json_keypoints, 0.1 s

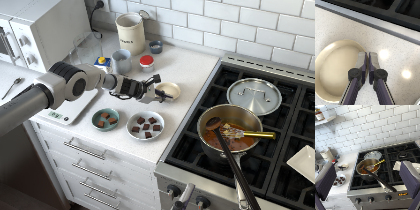R 570 -75 1417, 64 76 -7, 74 -64 -22, 96. L 704 644 950, 80 -3 -59, -23 -94 -26, 3. Camera 408 -361 1976, 17 68 -71, 95 -31 -7
{"right": {"points": [492.5, -166.9, 1426.2, 527.0, -38.2, 1429.8, 612.3, -112.7, 1404.7]}, "left": {"points": [607.7, 647.2, 1021.0, 701.5, 632.8, 946.7, 706.9, 654.7, 952.9]}}

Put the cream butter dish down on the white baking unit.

{"right": {"points": [491.5, -167.8, 1426.2, 525.9, -39.2, 1430.2, 611.3, -113.5, 1405.1]}, "left": {"points": [607.2, 646.3, 1010.5, 701.8, 633.8, 937.1, 706.3, 652.6, 942.4]}}
